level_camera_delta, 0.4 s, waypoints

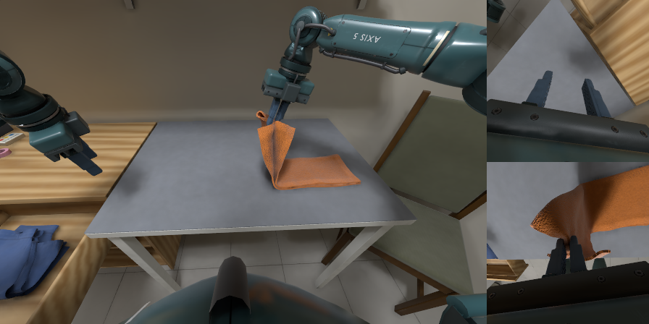R 82 229 426, -23 97 -1, 97 23 6, 8. L -352 262 299, 0 98 20, -62 -16 77, 49. Base. Head -3 41. Camera 605, 0 66 75, 100 0 0

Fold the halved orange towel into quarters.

R557495505499500514498 L500501500 B500500500
